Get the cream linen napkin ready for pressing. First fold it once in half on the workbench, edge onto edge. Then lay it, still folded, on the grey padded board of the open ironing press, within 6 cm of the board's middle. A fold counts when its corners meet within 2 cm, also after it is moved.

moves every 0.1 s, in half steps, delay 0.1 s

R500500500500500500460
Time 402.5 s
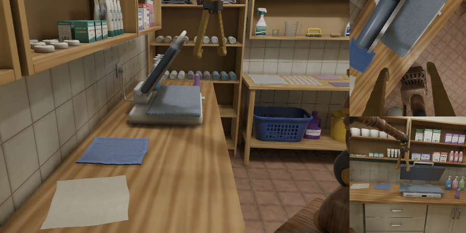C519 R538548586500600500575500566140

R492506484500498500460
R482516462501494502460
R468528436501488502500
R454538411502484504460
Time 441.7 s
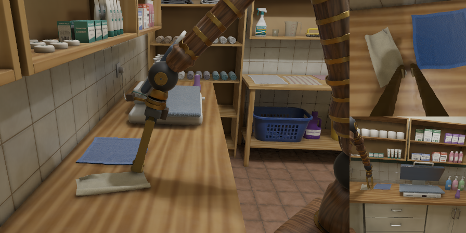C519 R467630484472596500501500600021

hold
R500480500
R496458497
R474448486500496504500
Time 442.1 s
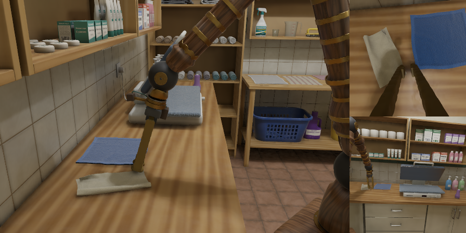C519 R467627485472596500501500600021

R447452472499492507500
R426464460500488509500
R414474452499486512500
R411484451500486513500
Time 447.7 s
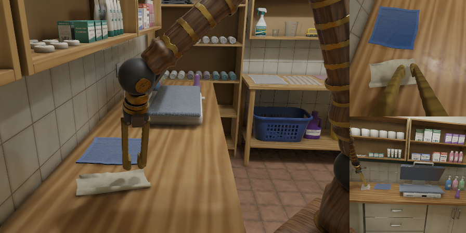C519 R467619468491594533597501525021

hold
hold
R486500498494498505500
R464500495486498513500
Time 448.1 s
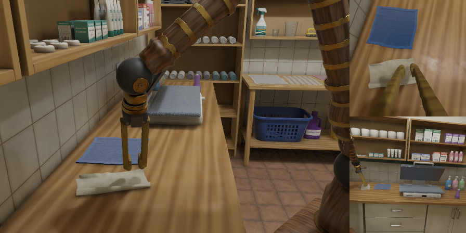C519 R467619468492594533597500525021

R442500489478500519500
R425502486473498523500
R415502484471496529500
R415500482468494530500
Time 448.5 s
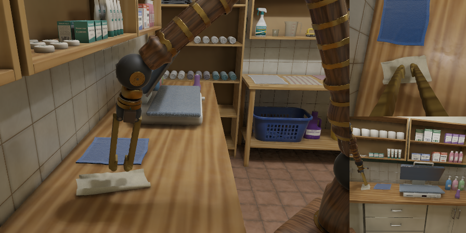C519 R451620465475596514595521524021

R417500483470494530500
R424500485473494528500
R431504488477494526500
R436518495482494519500
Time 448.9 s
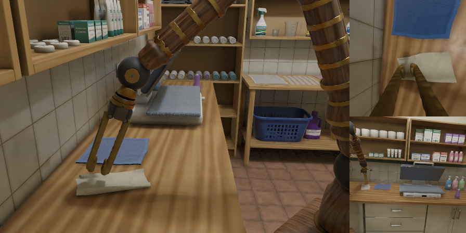C519 R437620462460591496589540521021

R445532499489496514500
R459532512
R474522525
R486512531
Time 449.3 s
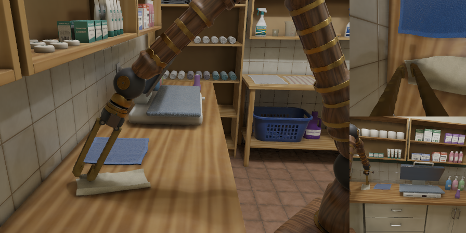C519 R425626464453588489585548520021

R490506531
R495508522
R500512509
R501508502
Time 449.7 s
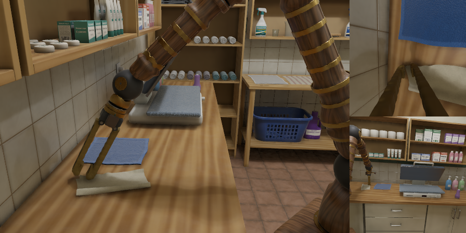C519 R424628469453587488585549520020

R500504500
R495496498
R488490497
R480492494
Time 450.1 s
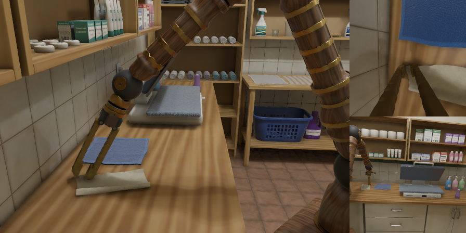C519 R423627469453587489585549520021

R474498492
R478508495
R488514499
R496510502
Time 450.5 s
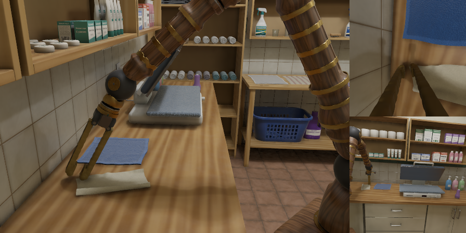C519 R419628467453588489585548520020

R498504501
R500492500
R504478498
R514462498502500499500
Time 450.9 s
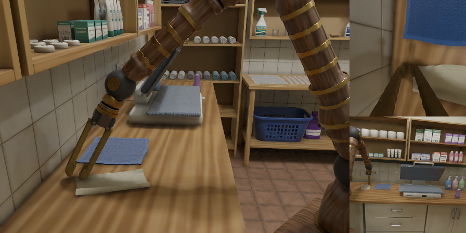C519 R419626467453587489585548520021

R530458499505500496500
R555470499510502489500
R572486499517506483500
R584496500523508478500
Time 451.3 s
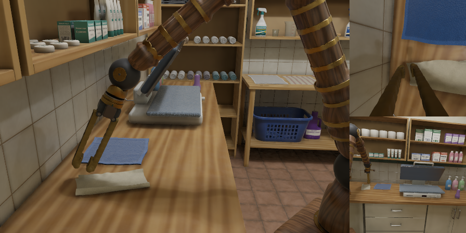C519 R430620467459591496589541522021

R591496502526506475500
R594496503527506472500
R595498504527506472500
R594498503528504474500
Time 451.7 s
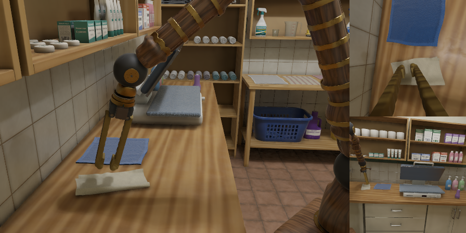C519 R447619468473595513594523524021

R591498502528502474500
R578498501522502476500
R557500500518502481500
R533500500510500489500
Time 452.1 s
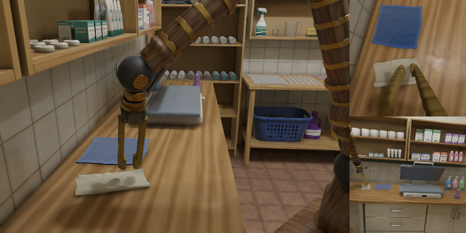C519 R465619468489594531597503525021

hold
R503500501
hold
R500500500500500500512
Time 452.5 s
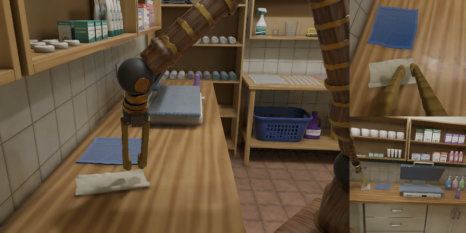C519 R467619468491594533597501525021

R503514505500502500500
R507532510500504500500
R508540512
R504540509500502500500
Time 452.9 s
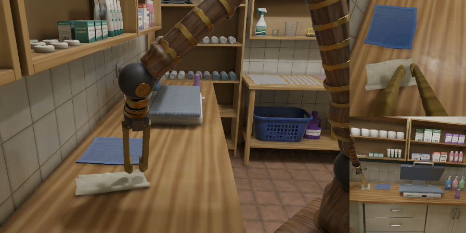C519 R468624470492594533597500523021

R503534505
R503526501
R500514500500500500500
hold
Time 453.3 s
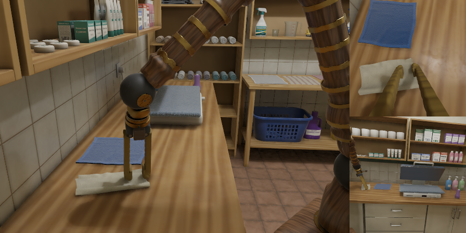C519 R468630471492594533597500523032

hold
R500506500500500500490
R500506500500500500490
R500506500500500500490
hold
R500506500500500500490
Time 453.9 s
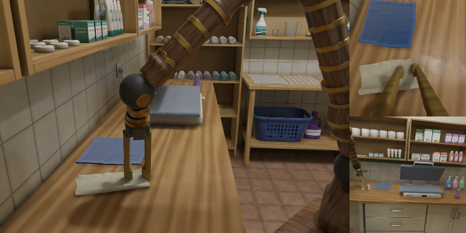C519 R468630471492594533597500522030

R500506500500500500490
R500506500500500500490
R501506502500500500492
R501506502502500499494
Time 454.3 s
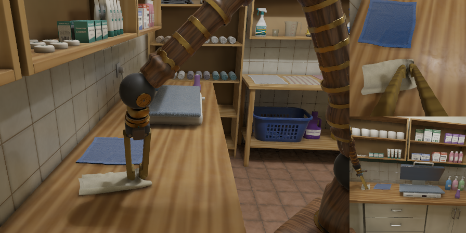C519 R468630471492594533597500522011

hold
R500506500500500500500
hold
hold
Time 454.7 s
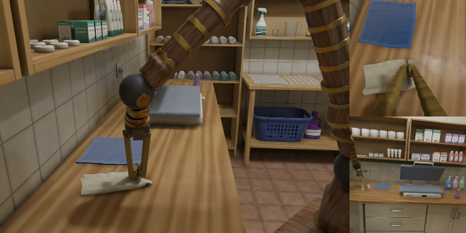C519 R468630471492594533597500522002

hold
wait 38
R500486500
R501466502
R501450502
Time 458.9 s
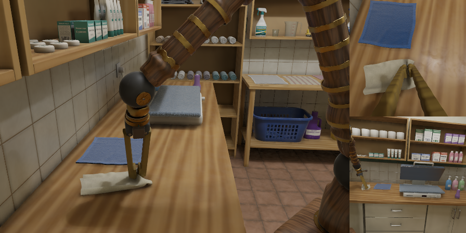C519 R468628471492594533597500522002

R502446504
R499450503
R501458502
R500474500
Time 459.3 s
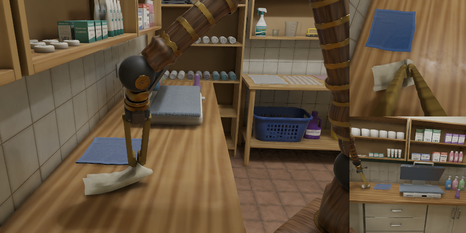C519 R468616472492594533597500522002

hold
hold
hold
R501496502
R499472503497498499500
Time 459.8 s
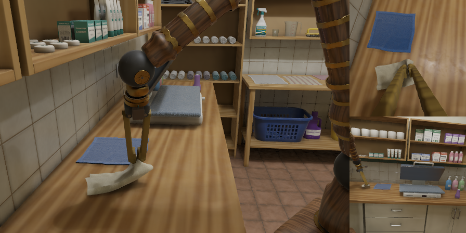C519 R468615472492594533597500522002

R500444504495496498500
R499420507490494498500
R499406512488492499500
R500398518490490498500
